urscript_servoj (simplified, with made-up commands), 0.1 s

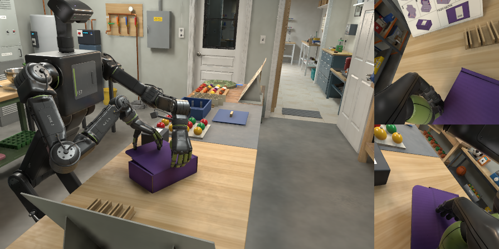R joints 40 25 -61 126 24 -91 44, 387 -13 106, 1 -1 -100, 87 49 1, 84, tips 14 -2 124, 21 98 126, 4 96 125, -13 96 122, -28 97 106. L joints 63 -2 -59 57 60 -72 -9, 539 -99 91, -18 9 -98, -50 85 17, 0, tips 14 -40 124, 21 -49 125, 4 -49 125, -13 -51 122, -27 -53 109. Torso joints 446. Base. Camera 853 -1035 617, -26 90 -34, 96 28 3
right: servoj([0.6941, 0.4326, -1.0562, 2.2011, 0.4175, -1.5829, 0.7626])
right: rq_move(31)
right: set_thumb([0.014, -0.002, 0.124])
right: set_index([0.021, 0.098, 0.126])
right: set_middle([0.004, 0.096, 0.125])
right: set_ring([-0.013, 0.096, 0.122])
right: set_little([-0.028, 0.097, 0.106])
left: servoj([1.1023, -0.0405, -1.0373, 0.9879, 1.0557, -1.2645, -0.1655])
left: rq_move(255)
left: set_thumb([0.014, -0.040, 0.124])
left: set_index([0.021, -0.049, 0.125])
left: set_middle([0.004, -0.049, 0.125])
left: set_ring([-0.013, -0.051, 0.122])
left: set_little([-0.027, -0.053, 0.109])
set_torso([0.446])
set_base([0.000, 0.000, 0.0000])

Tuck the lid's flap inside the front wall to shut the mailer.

right: servoj([0.5967, 0.4561, -1.0341, 2.2348, 0.2814, -1.5298, 0.8955])
right: set_thumb([0.015, -0.002, 0.124])
right: set_index([0.021, 0.096, 0.126])
right: set_middle([0.004, 0.095, 0.125])
right: set_ring([-0.012, 0.096, 0.122])
right: set_little([-0.028, 0.097, 0.107])
left: servoj([1.0933, -0.0387, -1.0428, 0.9827, 1.0537, -1.2571, -0.1687])
left: set_thumb([0.016, -0.051, 0.120])
left: set_index([0.021, -0.045, 0.123])
left: set_middle([0.004, -0.047, 0.124])
set_base([0.000, 0.000, -0.0001])
